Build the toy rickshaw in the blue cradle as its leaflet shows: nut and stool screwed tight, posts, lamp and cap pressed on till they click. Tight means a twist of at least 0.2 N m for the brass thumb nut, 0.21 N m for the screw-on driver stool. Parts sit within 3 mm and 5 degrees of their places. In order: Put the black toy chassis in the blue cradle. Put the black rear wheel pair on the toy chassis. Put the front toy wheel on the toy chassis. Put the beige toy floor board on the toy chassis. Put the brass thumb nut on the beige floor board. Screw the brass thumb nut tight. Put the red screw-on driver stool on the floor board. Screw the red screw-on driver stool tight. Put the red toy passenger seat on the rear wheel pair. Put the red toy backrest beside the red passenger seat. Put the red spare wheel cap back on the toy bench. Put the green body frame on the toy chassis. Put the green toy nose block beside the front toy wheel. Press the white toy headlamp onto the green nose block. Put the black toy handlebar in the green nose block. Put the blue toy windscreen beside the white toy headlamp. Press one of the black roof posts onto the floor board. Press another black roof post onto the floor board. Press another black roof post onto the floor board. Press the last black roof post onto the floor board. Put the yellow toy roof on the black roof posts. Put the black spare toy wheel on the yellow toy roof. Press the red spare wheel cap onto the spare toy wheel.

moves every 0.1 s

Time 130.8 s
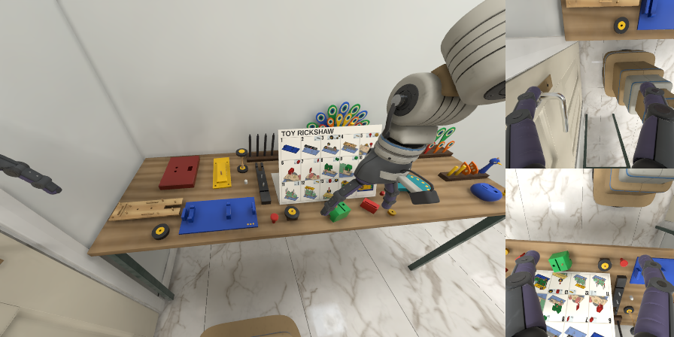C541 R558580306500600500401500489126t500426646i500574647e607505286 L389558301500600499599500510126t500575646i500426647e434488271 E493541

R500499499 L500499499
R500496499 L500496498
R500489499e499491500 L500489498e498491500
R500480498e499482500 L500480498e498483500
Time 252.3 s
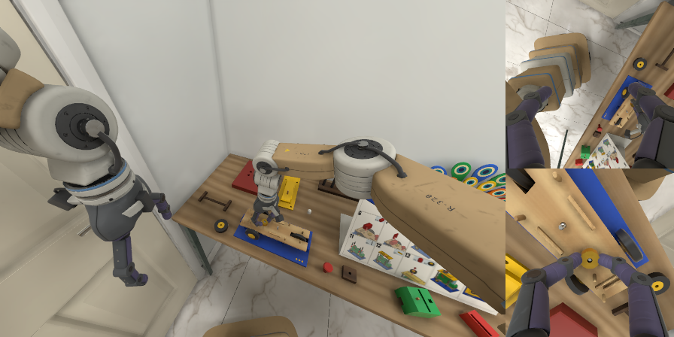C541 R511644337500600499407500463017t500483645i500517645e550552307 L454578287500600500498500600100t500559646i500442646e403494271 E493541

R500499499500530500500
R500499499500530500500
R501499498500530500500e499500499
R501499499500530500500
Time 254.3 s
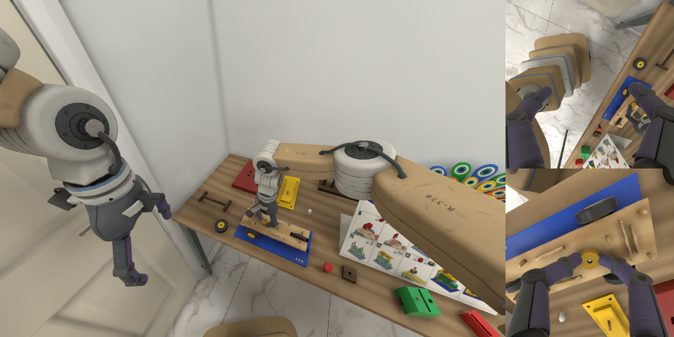C541 R511644337500600499439500579017t500483645i500517645e550552307 L454578287500600500498500600100t500559646i500442646e403494271 E493541

R501498499500509500500
hold
hold
R501499499500509500500
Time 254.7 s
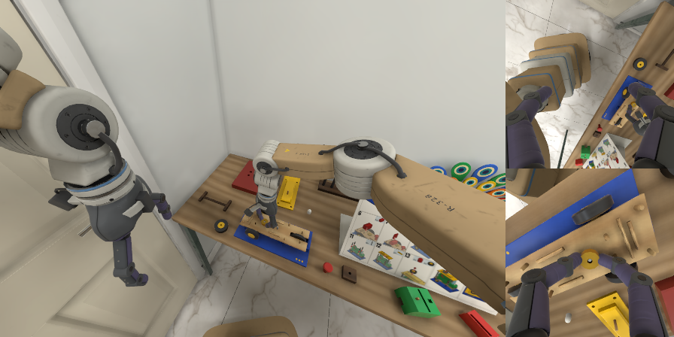C541 R511644337500600499443500582017t500483645i500517645e550552307 L454578287500600500498500600100t500559646i500442646e403494271 E493541

R501499499500517500500
R501499499500522500500
R501499499500520500500
R501498499500514500500
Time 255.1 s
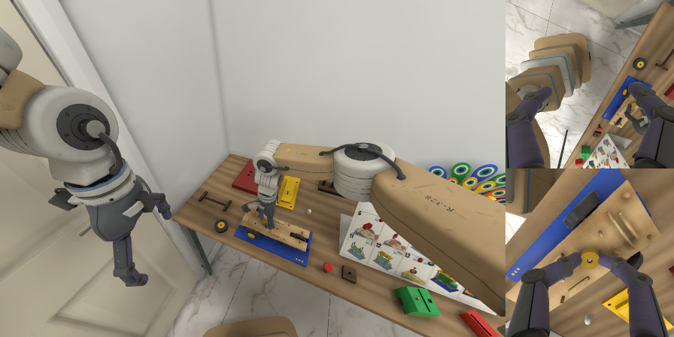C541 R511644337500600499466501594018t500483645i500517645e550553307 L454578287500600500498500600100t500559646i500442646e403494271 E493541

hold
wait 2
Rt500517493i500475489
Rt500499500i500499500
Rt500498500i500502500
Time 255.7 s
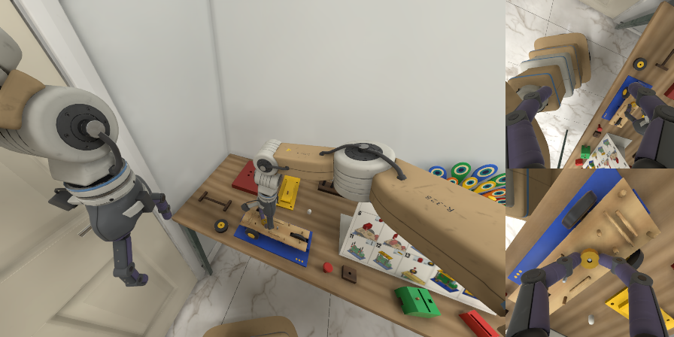C541 R511644337500600499469500595019t500481645i500517646e550554307 L454578287500600500498500600100t500559646i500442646e403494271 E493541

Rt500497500i500504500
Rt500497500i500503500
R500499498
hold
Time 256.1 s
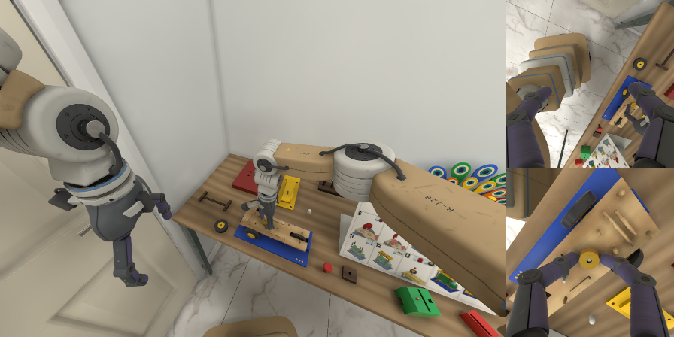C541 R511644337500600499470500595027t500477645i500521646e550554307 L454578287500600500498500600100t500559646i500442646e403494271 E493541

R501499498t500499500i500503500
Rt500498500
Ri500503500
R501496498
R501491498t500499501e500492501
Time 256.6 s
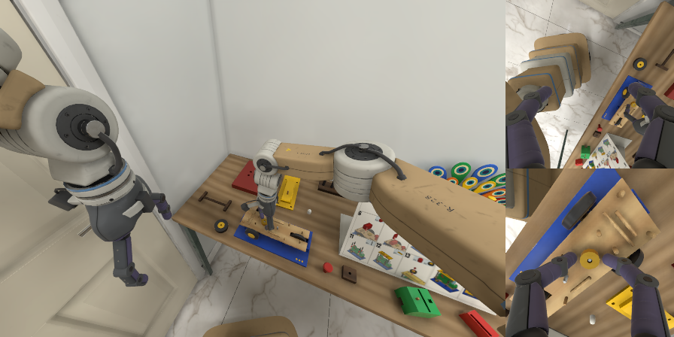C541 R511643337500600499470501595033t500475645i500524646e550554307 L454578287500600500498500600100t500559646i500442646e403494271 E493541

R505485496501500500500e509485504
R512479491e519479507
R522476484500499500500e532477507
R531476477499497500500e539473506
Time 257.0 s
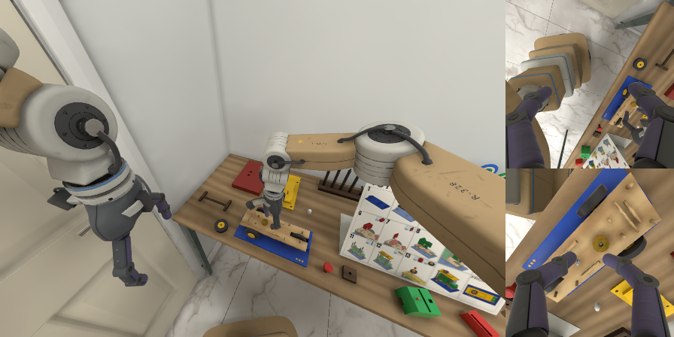C541 R517635332500600501469499595033t500475646i500525646e559546309 L454578287500600500498500600100t500559646i500442646e403494271 E493541

R533481476499489500500e539479503
R529487479499479500500t500499500e532484502
R521492484499469500500i500501501
R514496489499461500500
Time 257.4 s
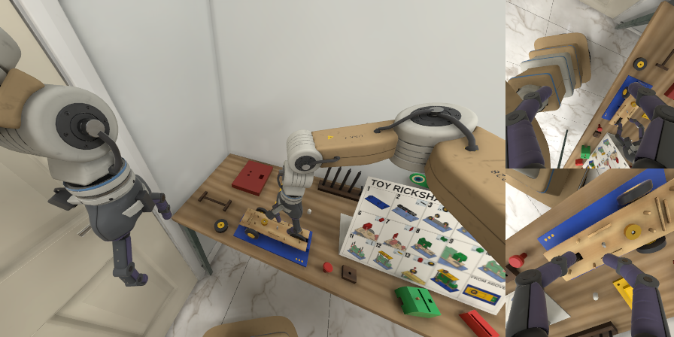C541 R527631325499600500440499580035t500474646i500525647e572538310 L454578287500600500498500600100t500559646i500442646e403494271 E493541

R510498492500457500500t500499500i500502500
R509499493500455500500
R509499492500455500500t500499500e505490499
R509499492500455500500t500499500i500501500
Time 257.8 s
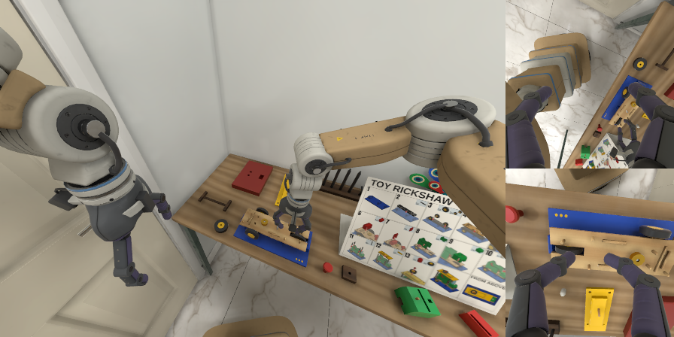C541 R530631322499600500404499528037t500473646i500527646e576536309 L454578287500600500498500600100t500559646i500442646e403495271 E493541

R509498493501455500500t500498500i500501500
R509499493500455500500i500501500
R509498493500455500500i500502500
R508499492500454500500e502491498
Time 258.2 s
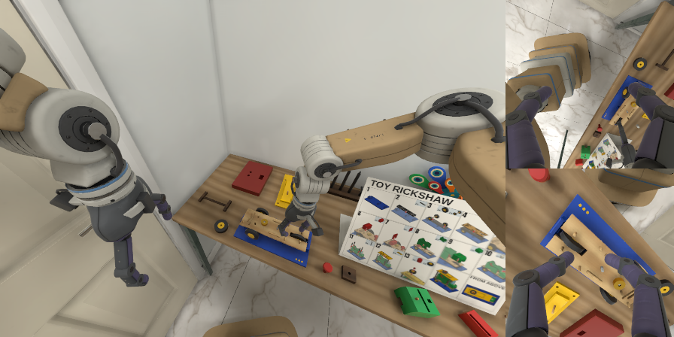C541 R534631320499600499406499466040t500471646i500528647e579532309 L454578287500600500498500600100t500559646i500442646e403495272 E493541

R509499493501455500500t500499500i500502500e502491498
R509498492501454500500e503492498
R509498493500455500500t500498500e503492498
R509499493500455499500i500501500
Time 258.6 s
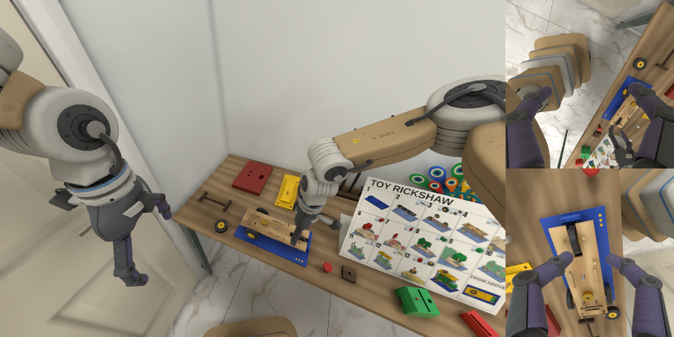C541 R538631317499600499446499416043t500470646i500529647e580528308 L454578287500600500498500600100t500559646i500442646e403494271 E493541

R509499493500455500500i500501500
R509498492500455500500e509502499
R509499493501455500500t500499500i500502500e509502499
R508499493501456500500e506500499
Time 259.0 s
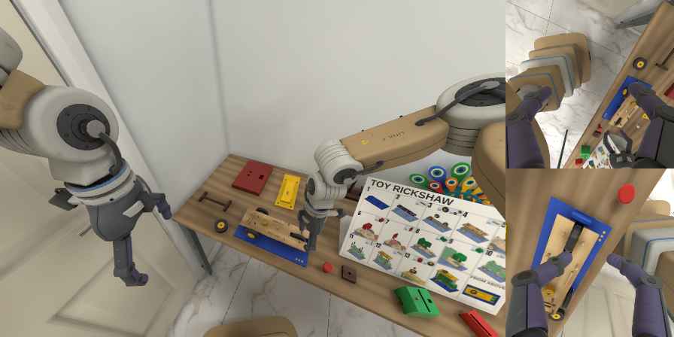C541 R541631315500600500506500400045t500469646i500531647e583527307 L454578287500600500498500600100t500559646i500442646e403494271 E493541

R508499493500456500500t500499500e506498498
R508498492500455500500e508502498
R509499492500454500500t500498500i500501500e511504498
R509499492500454500500e510505499
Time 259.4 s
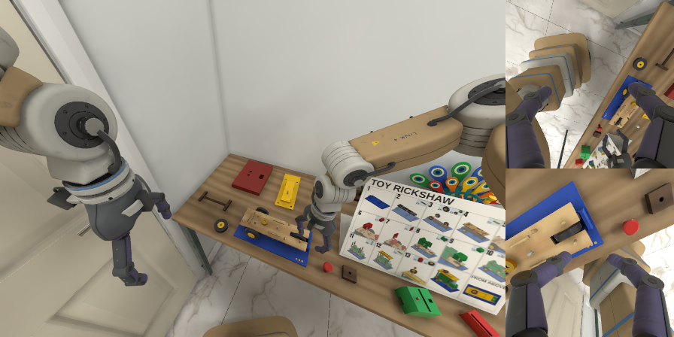C541 R545631312500600499565500424048t500467646i500532647e587527306 L454577287500600500498500600100t500559646i500442646e403494271 E493541

R512502490500459500500i500501500e512506498
R517506487501467500500i500501500e518512496
R525513481501476499500e524519495
R532519477500487500500e531525491
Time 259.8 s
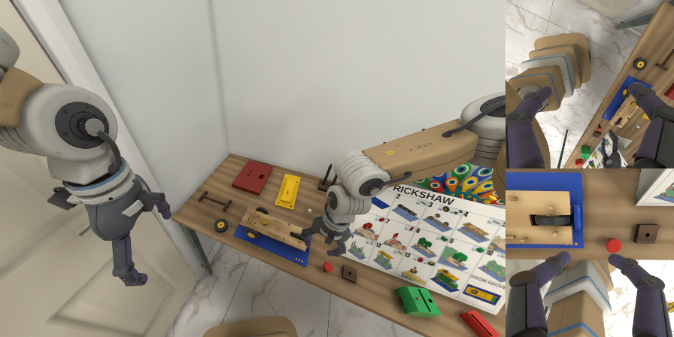C541 R553635306500600500591500458049t500467646i500532647e594532304 L454578287500600500498500600100t500559646i500442646e403495271 E493541

R531519478500495500500e531526489
R524516482e524520490
R514508488e515511494
R505503494
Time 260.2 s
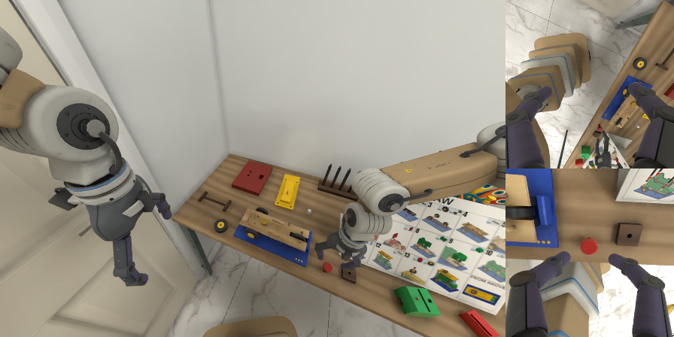C541 R561641300500600500591500459049t500467646i500532647e604539300 L454578287500600500498500600100t500559646i500442646e402494271 E493541

hold
hold
hold
hold
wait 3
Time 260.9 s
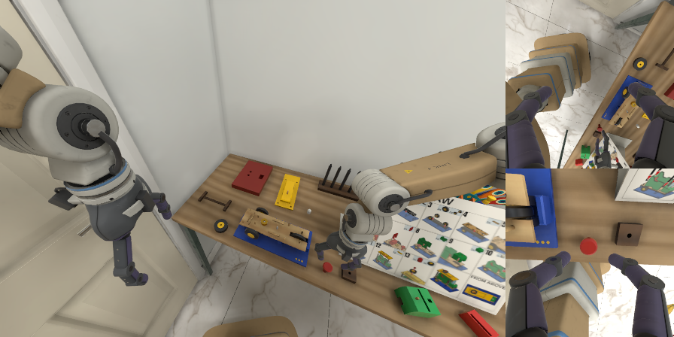C541 R561641300500600500591500459049t500467646i500532647e605540300 L454578287500600500498500600100t500559646i500442646e403494271 E493541

R499503499
R498509499500499500500
R498516499
R499518499501499500500
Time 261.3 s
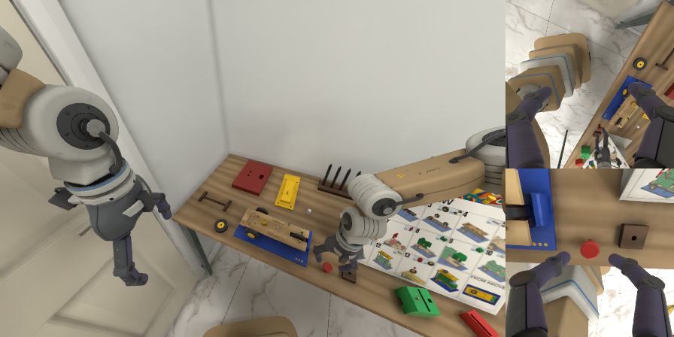C541 R561646300500600499592499460049t500467646i500532647e604543301 L454578287500600500498500600100t500559646i500442646e403494271 E493541

R500517499
R500514499
R500510499e502513498
R499506499e502511498
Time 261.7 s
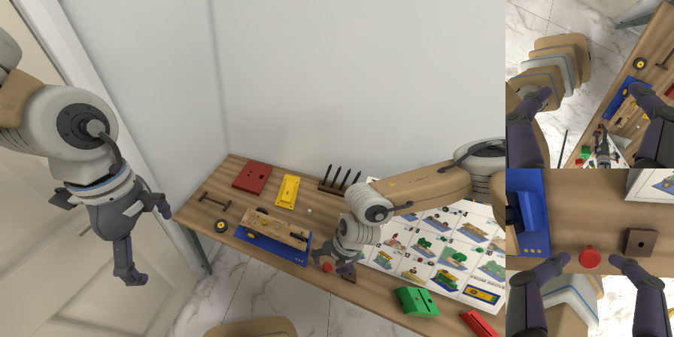C541 R561652300500600500592500460049t500467646i500532647e603548301 L454578287500600500498500600100t500559646i500442646e403494271 E493541

Re502508498
hold
hold
hold
Rt500506500i500495500
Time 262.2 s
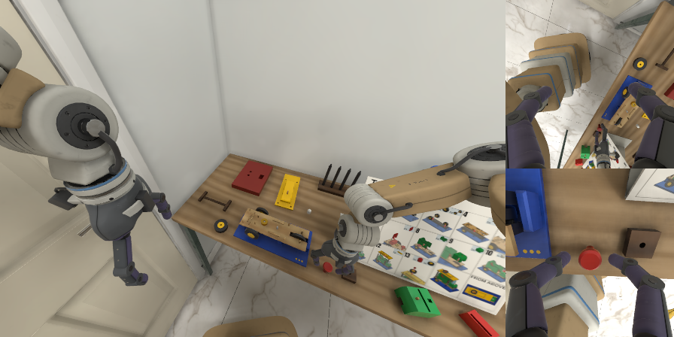C541 R560652300500600500592500460049t500467646i500532647e604550300 L454578287500600500498500600100t500559646i500442646e403494271 E493541

hold
Rt500506500i500495500
R500499499t500506500i500495500
Rt500506500i500495500
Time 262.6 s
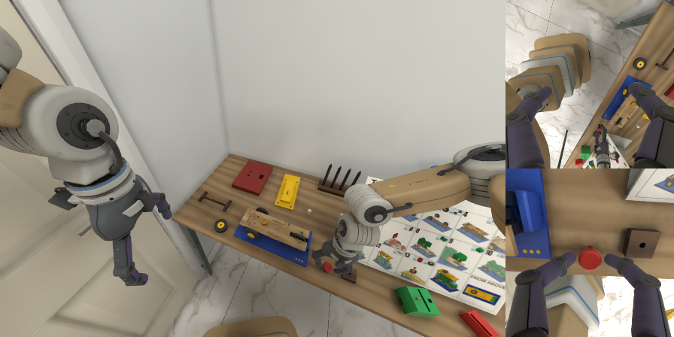C541 R561652300500600500592500460035t500475646i500526646e604550300 L454578287500600500498500600100t500559646i500442646e403494271 E493541

Rt500506500i500495500
Rt500506500i500495500
Rt500506500i500495500
Rt500506498i500492498
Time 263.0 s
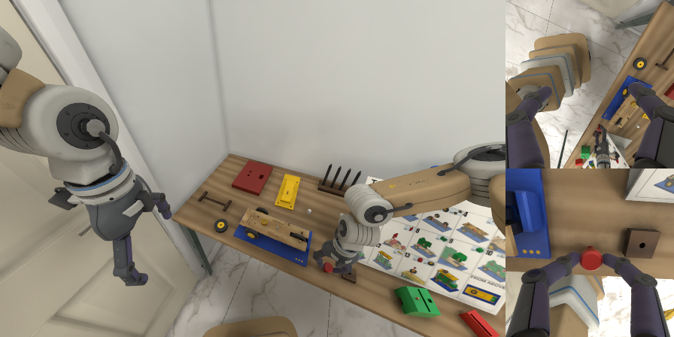C541 R561652300500600500592500460026t500480647i500523647e604550300 L454578287500600500498500600100t500559646i500442646e403494271 E493541

Rt500519491i500473488
Rt500530484i500457475
Rt500532481i500453470
Rt500532481i500453470
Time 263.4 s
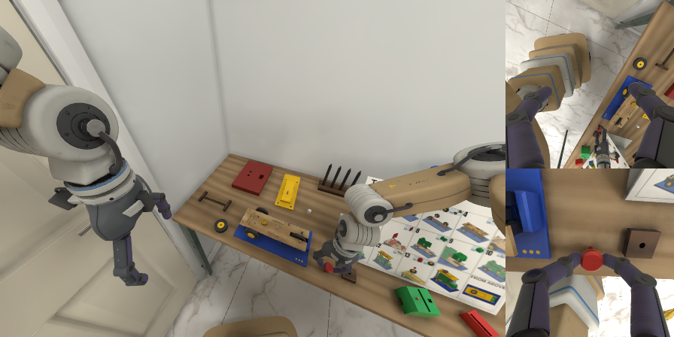C541 R561652300500600500592500460023t500483645i500522646e604550300 L454578287500600500498500600100t500559646i500442646e403494271 E493541

Rt500532482
hold
R499498499
R499494499
R499488500
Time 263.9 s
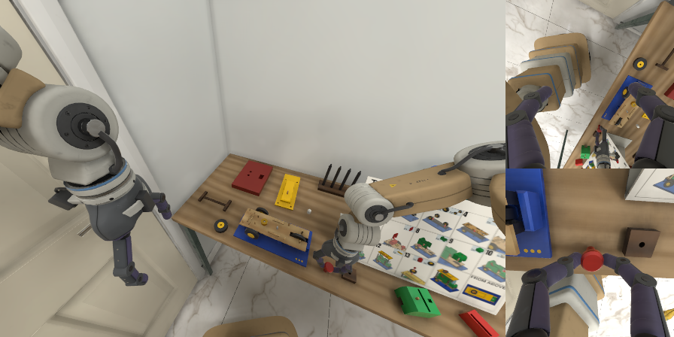C541 R560651300500600500592500460022t500483645i500522646e604550300 L454578287500600500498500600100t500559646i500442646e403494271 E493541

R496479502
R491472506
R482466512
R475463519500499500500
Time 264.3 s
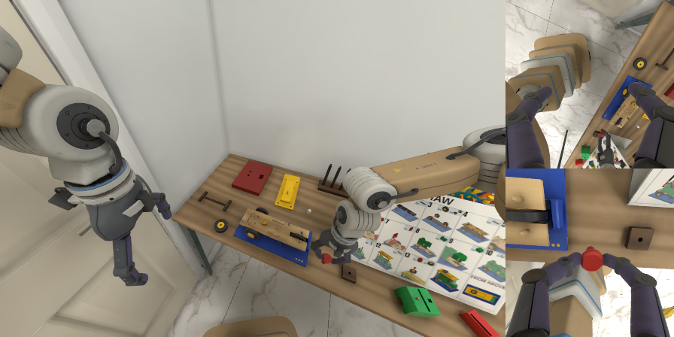C541 R556640304500600501592500460022t500483645i500522646e602543301 L454578287499600500498500600100t500559646i500442646e403494271 E493541

R470466523500493500500
R468471525499486499500
R468482524499475499500e465485511
R468490524500466500500e464489509
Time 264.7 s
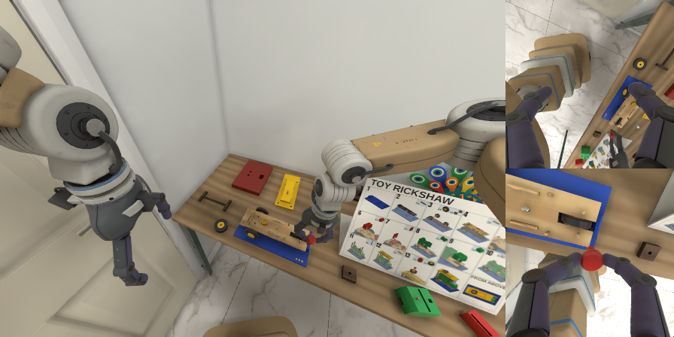C541 R543630314501600499599499485022t500483645i500522646e591534306 L454577287499600500498500600100t500559646i500442646e403494271 E493541

R469496524501460500500e465492508
R470497524501458500500
R469498524501456501500
R471499523500457501500
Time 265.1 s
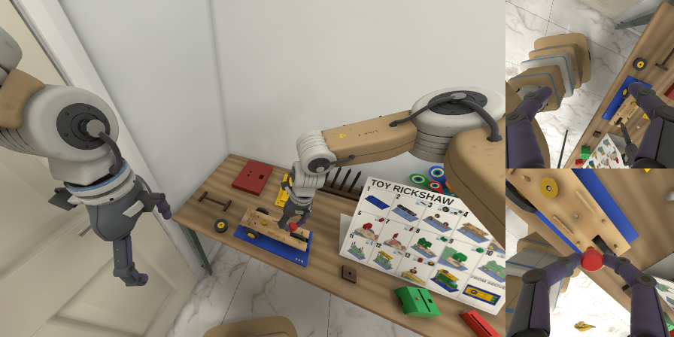C541 R531630324500600500590500544022t500483645i500522646e576532309 L454578287500600500498500600100t500559646i500442646e403494271 E493541

R473500521501460501500
R478502517501467500500
R486504511501478500500
R493505505501488500500
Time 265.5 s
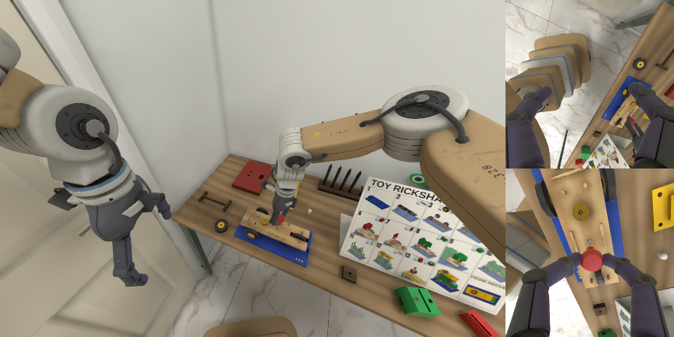C541 R523631331500600500566500575022t500483645i500522646e565532309 L454578287500600500498500600100t500559646i500442646e403494271 E493541

R497503501
hold
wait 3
R501499499
R502499499
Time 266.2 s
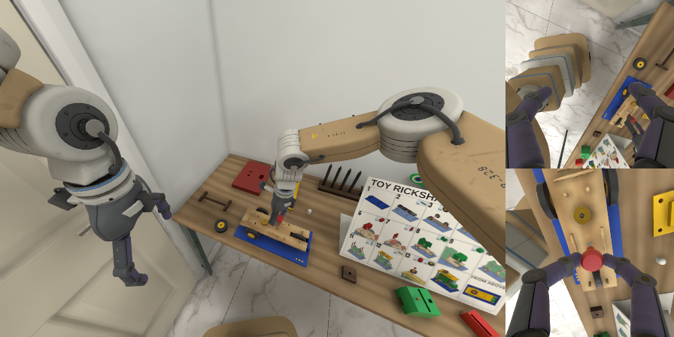C541 R523632332500600500564499577022t500483645i500522646e564533309 L454578287500600500498500600100t500559646i500442646e403494271 E493541

hold
hold
hold
R500499498
R500500497
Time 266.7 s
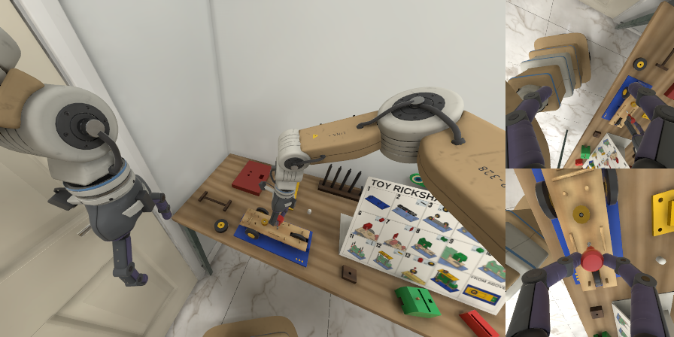C541 R523632331500600500564499577022t500483645i500522646e564533309 L454578287500600500498500600100t500559646i500442646e403494271 E493541

R500502497501500500500
R500503497502500499500t500530483i500452469
R500504497502500499500
R499504497502499499500
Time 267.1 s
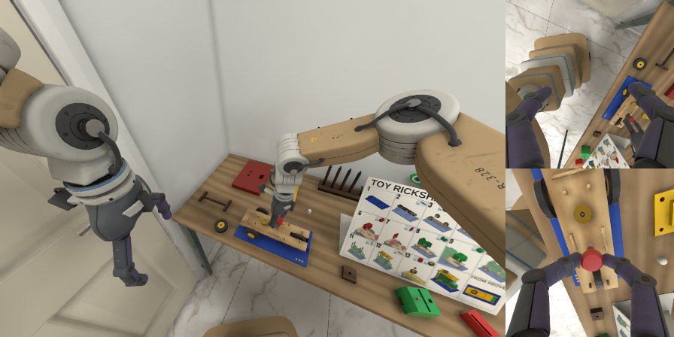C541 R523634331501600502564497577022t500483645i500522646e563533309 L454578287500600500498500600100t500559646i500442646e403494271 E493541

R500504498
R500504499501500500500
R500504499
R500504498
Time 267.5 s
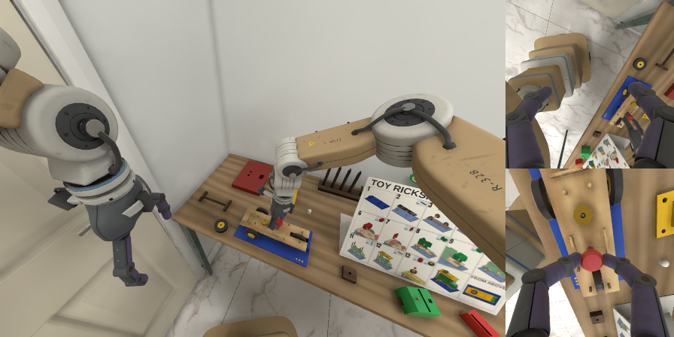C541 R522636331502600503564496577022t500483645i500522646e563535310 L454578287500600500498500600100t500559646i500442646e403494271 E493541

R501504499
R501504499
R500504499
R500503498
